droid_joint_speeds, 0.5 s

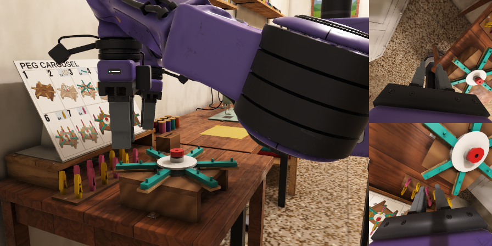R joints 109 10 76 86 -47 -90 60, 495 54 165, 8 7 -99, -63 78 0, 24. L joints 131 95 68 129 48 137 8, 353 376 218, 0 0 -100, 41 -91 0, 28. Torso joints 675. Base. Camera 69 793 346, 38 -90 -21, -92 -39 -1

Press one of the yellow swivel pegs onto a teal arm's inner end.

[-0.30, 0.13, 0.14, -0.27, -0.19, 0.06, -1.06, 0.74, 0.00, 0.00, 0.00, 0.00, 0.00, 0.00, 0.00, 0.71, 0.000, 0.000, 0.000, 0.000]
